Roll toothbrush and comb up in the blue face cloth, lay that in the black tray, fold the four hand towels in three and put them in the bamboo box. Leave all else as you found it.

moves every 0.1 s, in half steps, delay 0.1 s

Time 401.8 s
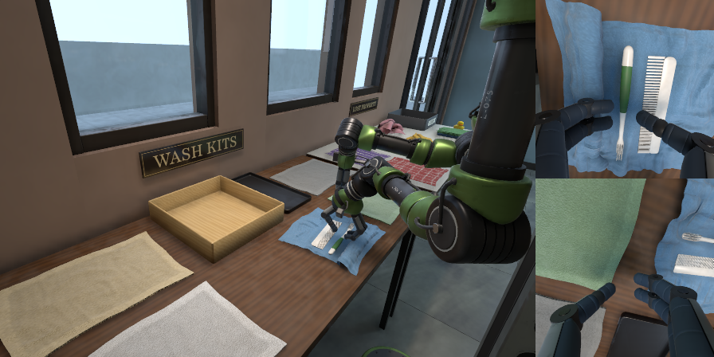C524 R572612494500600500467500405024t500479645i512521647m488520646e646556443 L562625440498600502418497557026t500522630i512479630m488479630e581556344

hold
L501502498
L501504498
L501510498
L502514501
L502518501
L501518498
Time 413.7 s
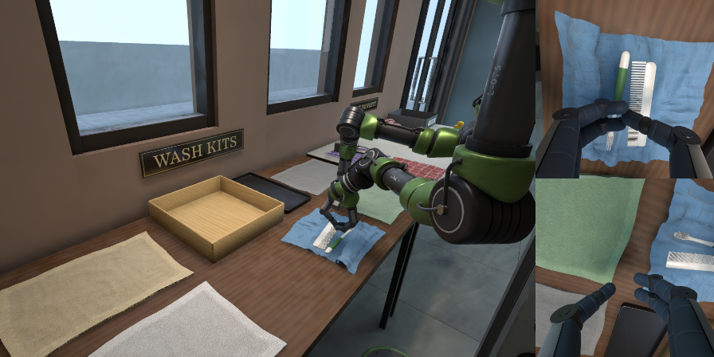C524 R572602494500600500467500405024t500479645i512521647m488520646e646549443 L558619441497600502416497554000t500505629i512495630m488495630e581548346

R503448499e500448500 L501448498e500448500
R503448499e500448500 L501448498e500448500
R503448499e500448500 L501448498e500448500
R501450498e499448502 L501450498e499448502
R501460498e499448502 L501460498e500448504
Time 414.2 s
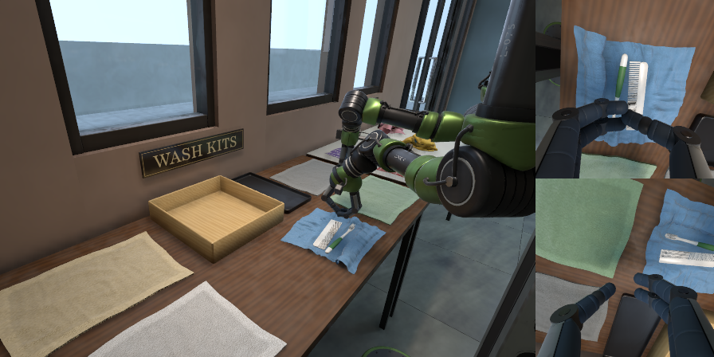C524 R572590495500600500467500405024t500479645i512521647m488520646e646537443 L558607441497600502416497554000t500505629i512495630m488495630e581537346

R501476498e499464502 L501476498e500464504
hold
hold
hold
hold
B504500500
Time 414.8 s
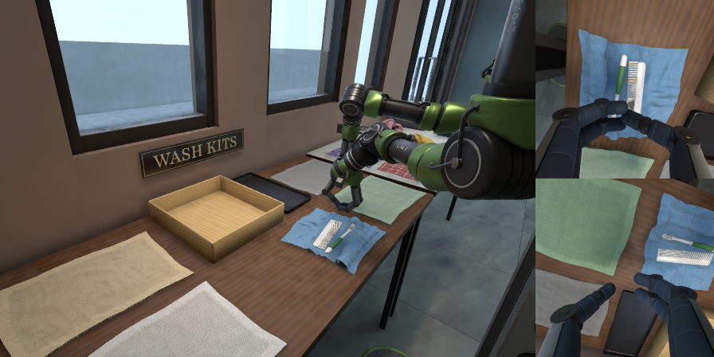C524 R572586495500600500467500405024t500479645i512521647m488520646e646530443 L558603441497600501416497554000t500505629i512495630m488495630e581530346

B514500500
B527500500
B536500500
B536500500
B527500500
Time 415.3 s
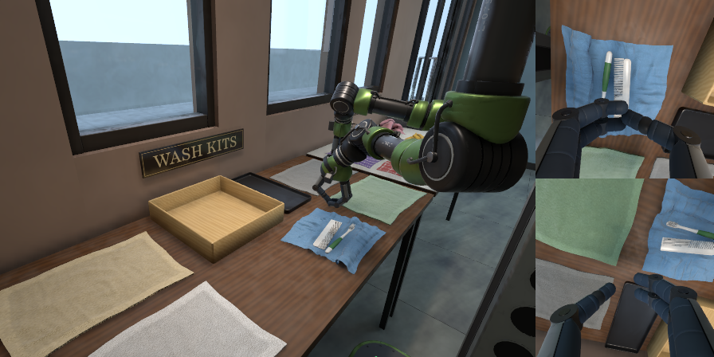C524 R564586502500600500467500405024t500479645i512521647m488520646e638530450 L549603448497600502416496554000t500505629i512495630m488495630e574530353

B512500500
hold
hold
hold
hold
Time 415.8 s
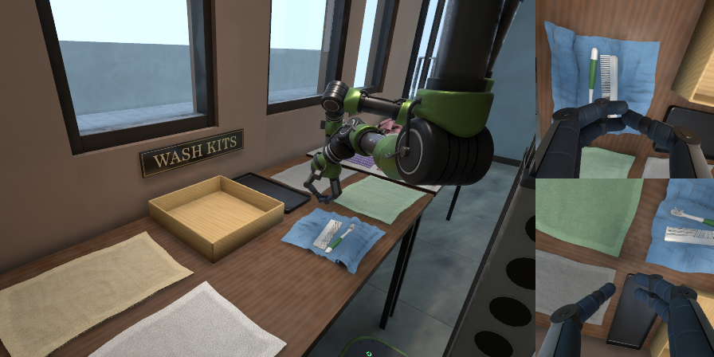C524 R561586504500600500467500405024t500479645i512521647m488520646e634531454 L546602451497600502416496554000t500505629i512495630m488495630e568530356

hold
hold
hold
hold
hold
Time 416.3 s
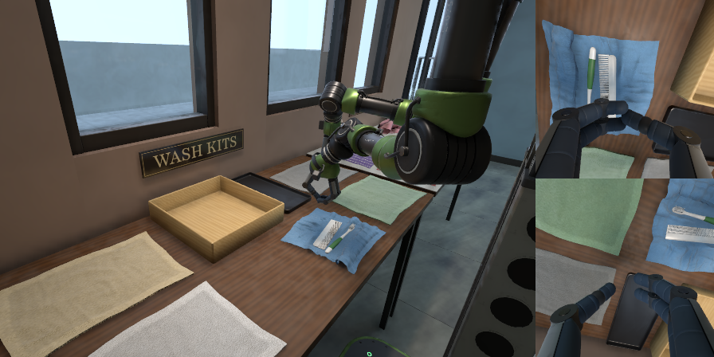C524 R559587506500600499467500405024t500479645i512521647m488520646e633530454 L544603452498600501416497554000t500505629i512495630m488495630e569530357

hold
hold
hold
hold
Lt500504505i500496505m500496505
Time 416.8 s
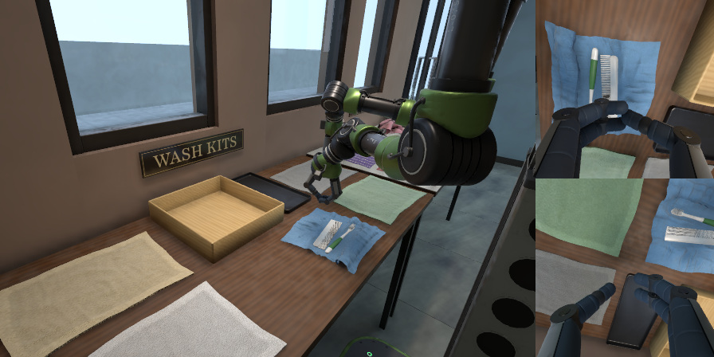C524 R559586505500600500467500405024t500479645i512521647m488520646e633530454 L545603451497600502416497554000t500505629i512495630m488495630e569530357

Lt500524517i500478516m500478516
R505498496 Lt500550520i500453519m500453519
Lt500562512i500445514m500445514
Lt500547502i500456503m500456503
Li500474497m500474497
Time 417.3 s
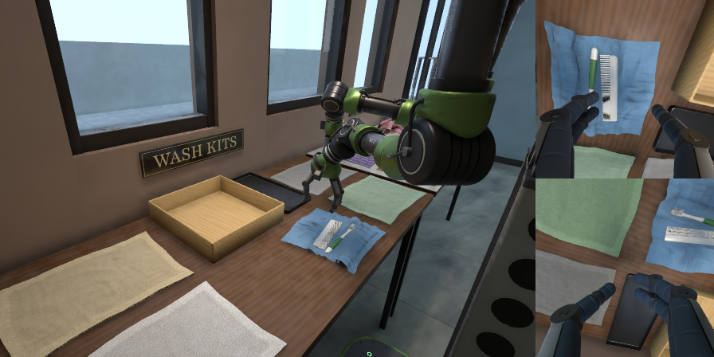C524 R560586505500600500467500405024t500479645i512521647m488520646e633530454 L545603451497600502416497554092t500557650i512448651m488448651e569530357

Lt500511497i500484496m500484496
hold
Rt500499500m500501500 Lt500501499i500499499m500499499
R499502497500502500500 L499500497500496500500t500490499i500510499m500510499
R500506496500506500500 L497500493500490500500
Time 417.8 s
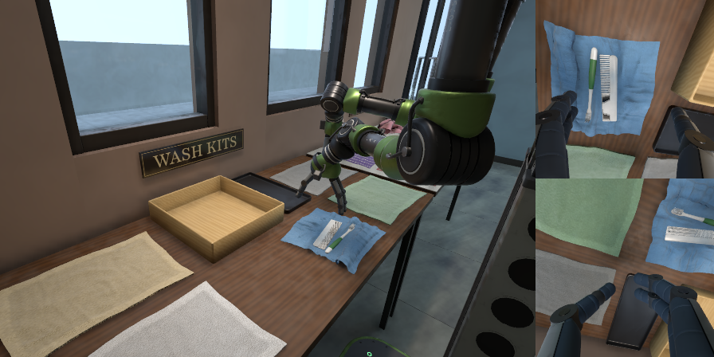C524 R559586505500600500467500406025t500478645i512521647m488520646e633530454 L545603452497600502416497554123t500572646i512431647m488431648e569530357

R499508495500510500500 L492502493500482500500t500489499i500510499m500510499
R498510492500512500500 L491502492500476500500t500489500i500511500m500510500
R496512491500516500500 L488502493500470500500t500488500i500512500m500512500
R496514491500518500500 L487502490500466500500t500488500i500512500m500512500
R496516491500520500500 L487504490500464500500t500488500i500511500m500511500
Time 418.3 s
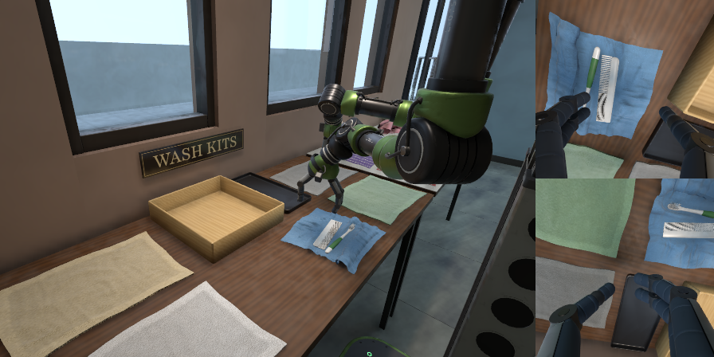C524 R559589504500600500459500409026t500478645i512521647m488521646e631530454 L543604450497600501408497540091t500555646i512447647m488447647e569530358

R496516491500520500500 L488504488500462500500t500488500i500512500m500512500
R496516491500520500500 L487504490500462500500t500488500i500512500m500512500
R497516489500520500500 L486504489501462498500t500488500i500512500m500512500
R497516489500520500500 L486504489501462498500t500488500i500512500m500512500
R496516488500520500500 L487504487500462500500t500488500i500512500m500512500
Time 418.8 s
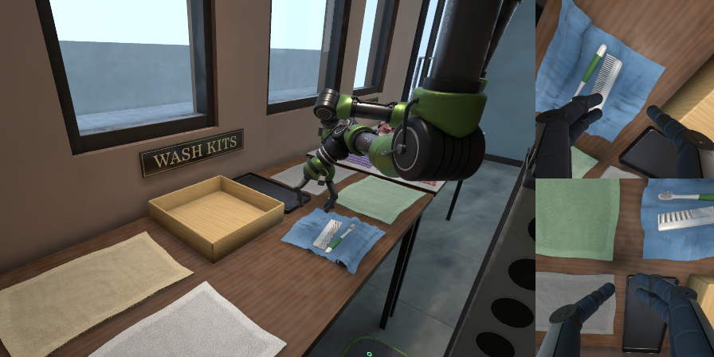C524 R558593502500600500444500417026t500478645i512521647m488521646e628530456 L539605448498600501400498509053t500536646i512465647m488465647e568531362

R494516490500520500500 L486504489498462499500t500488500i500512500m500512500
R496516491500520500500 L486504489498464499500t500498499i500502499m500502499
R496518491500520500500 L486504489500464500500t500489497i500509498m500509498
R496518491500520500500 L486504489500462500500t500496500i500505500m500505500
R494516490500520500500 L486504489500462500500t500489497i500509498m500509498
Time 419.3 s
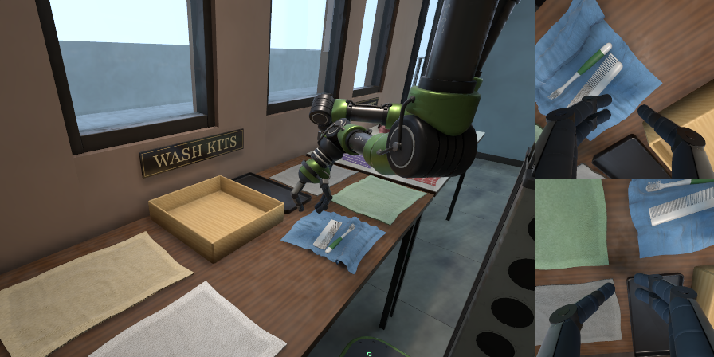C524 R556597500500600500432500426026t500478645i512521647m488521646e624529457 L536606446498600500402498481028t500522644i512478646m488477646e568531366

R496516488500520500500 L487504490500462500500t500502502i500499501m500500501
R497516489500520500500 L486504489500464500500t500496499i500503499m500504499
R497518489500520500500 L486504489498462499500t500488496i500510497m500510497
R494518490500520500500 L486504489499462497500t500501501i500500501m500499501
R494516490500520500500 L487504490501462498500
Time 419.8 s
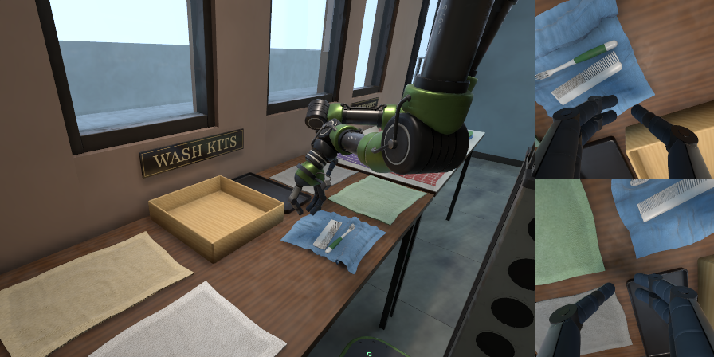C524 R555601498500600500422500438026t500478645i512521647m488521646e621529458 L532607444499600500412499453011t500513642i512485644m488485644e567531370

R497516489500520500500 L487506490500464500500
R497516489500520500500 L487506490500464500500
R497516489500520500500 L489506491500462500500m500499500
R496514488500520500500 L489508491500462500500t500501500i500499500
R497514486500520500500 L490508494500460500500
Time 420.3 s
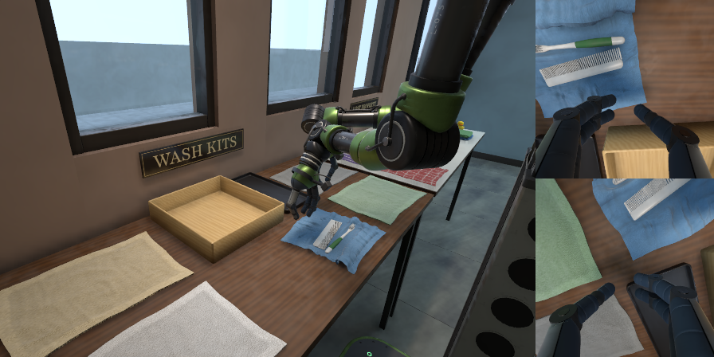C524 R554605496500600500414500449026t500478645i512521647m488521646e618528459 L530609442500600500426500432025t500521646i512480647m488479647e566530373

R497514486500518500500 L491510495500460500500
R497514486500518500500 L491508495500462500500
R497514486500518500500 L491510495500462500500
R497514486500520500500 L491510495500462500500
R497514486500520500500 L493510496500460500500
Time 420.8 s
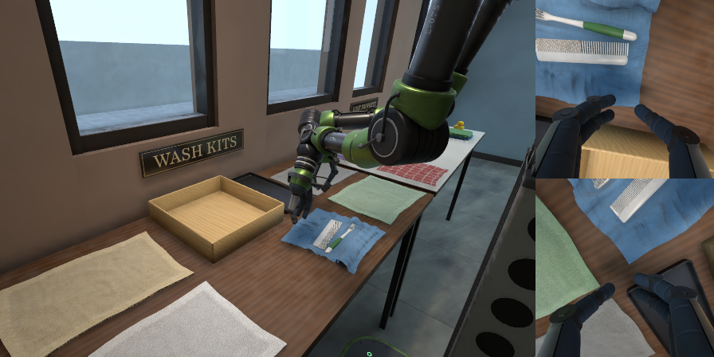C524 R553608493500600500407500463026t500478645i512521647m488521646e615527460 L527611441500600500452500412026t500522646i512479647m488479647e564530379

R497514486500518500500 L493510496500460500500
R497514486500518500500 L493510496500460500500
R497514486500518500500 L491510495500462500500
R497514486500518500500 L491510495500462500500
R497514486500518500500 L493510496500462500500
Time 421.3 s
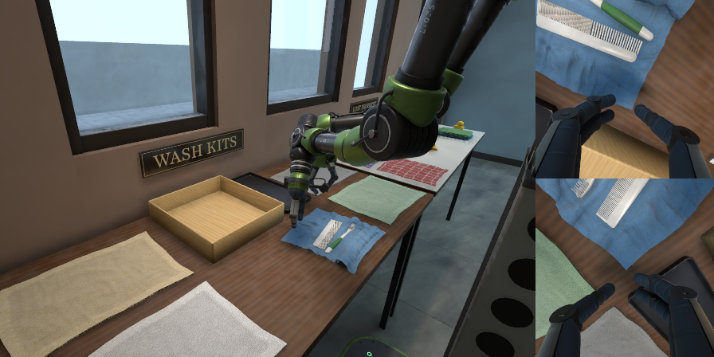C524 R552611490501600500403501476026t500478645i512521647m488521646e612527460 L526613440500600500477500403026t500522646i512479647m488479647e562529382

R497512486500520500500 L492510498500460500500
R497514486500520500500 L493510496500460500500
R497514486500520500500 L491510495500462500500
R498514485499518502500 L491508495500462500500
R498512487499518502500 L493510496500462500500
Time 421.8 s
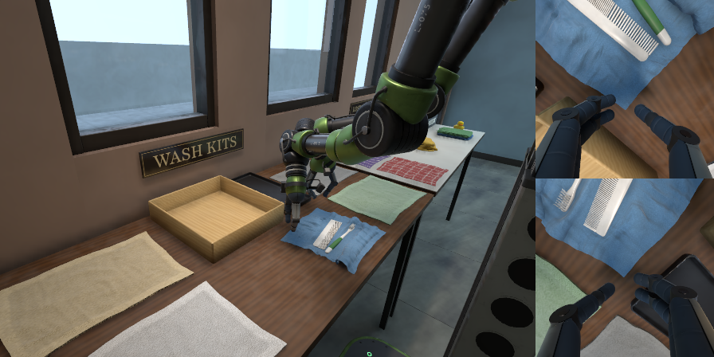C524 R551615488501600500400501490026t500478645i512521647m488521646e609525461 L523616440500600500507500400026t500522646i512479647m488479647e559528385

R498512487500518500500 L493510496500460500500
R497512489500518500500 L493510496500462500500
R497512489500518500500 L493508496500464500500
R497512489500516500500 L493508496500466500500
R497510489500514500500 L495506497500472500500
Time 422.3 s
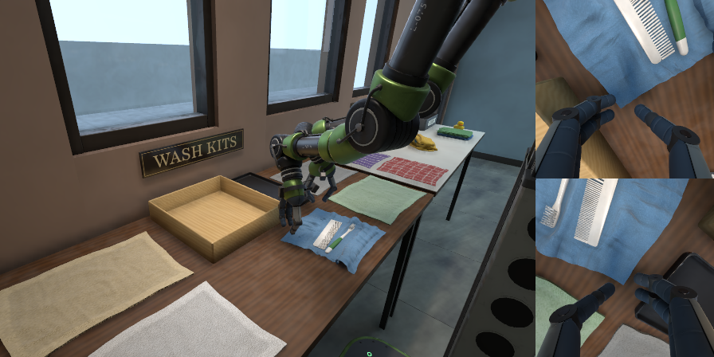C524 R550618485501600500400501504026t500478645i512521647m488521646e607525462 L522618439500600500535500406026t500522646i512479647m488479647e556528387

R499508490500510500500 L495506497500478500500
R500504493 L498504496500486500500
hold
hold
hold
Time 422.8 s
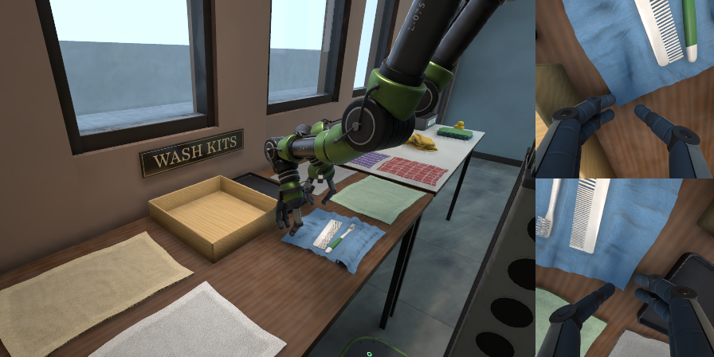C524 R549619484501600500400501510026t500478645i512521647m488521646e605524462 L521619439500600500547500412026t500522646i512479647m488479647e554527388

R504502500 L502502501
R506506501502502501500 L502506501
R508510502 L503508502
R508512502 L503512502
R508514502 L503514502
R510516503499500502500 L502516501503502499500
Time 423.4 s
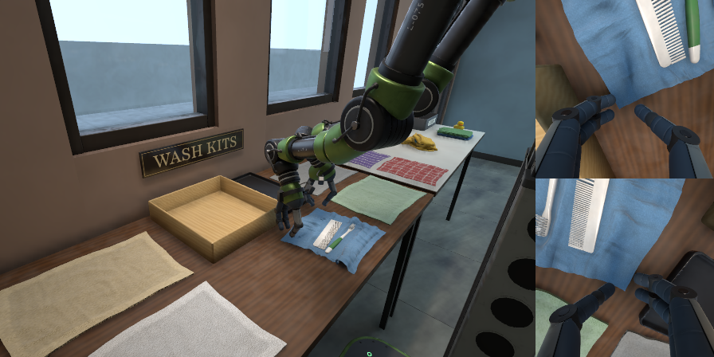C524 R550621484500600500401500510026t500478645i512521647m488521646e605524462 L521621439500600500547500412026t500522646i512479647m488479647e553527390

R510518503 L502516501
R509516501 L502516501
R507516500 L502516501
R504514500 L502514501
R504512500 L502512501
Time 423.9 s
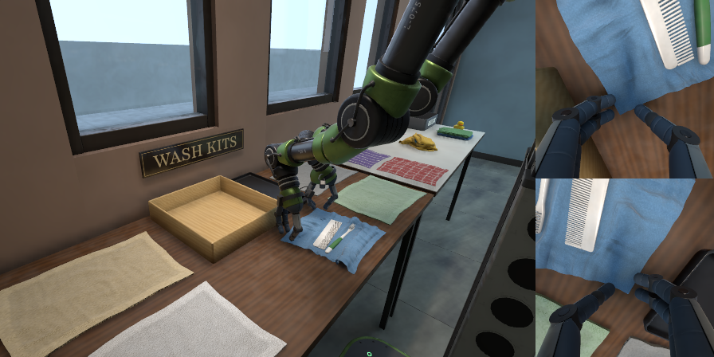C524 R552625485500600500401500510026t500478645i512521647m488521646e604524463 L521625440501600501547500412026t500522646i512479647m488479647e552526391

R502510501 L503510499
L501506498
hold
hold
hold
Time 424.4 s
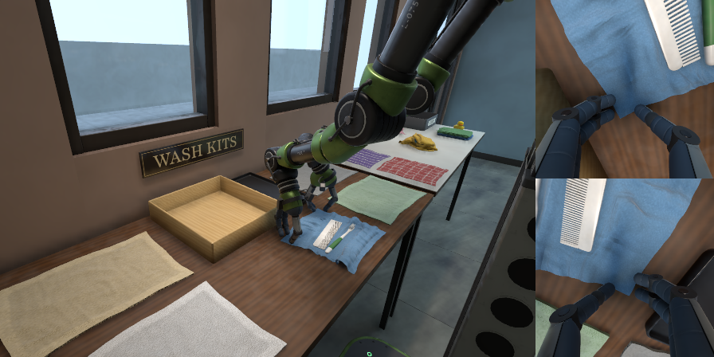C524 R552627485500600500401500510026t500478645i512521647m488521646e603523464 L521627440500600501547500412026t500522646i512479647m488479647e551525393

hold
R501502498 L503500499
L503502499
R501504498 L503504499
R503504499 L500504500
R503504499 L501504498
R503504499 L501504498
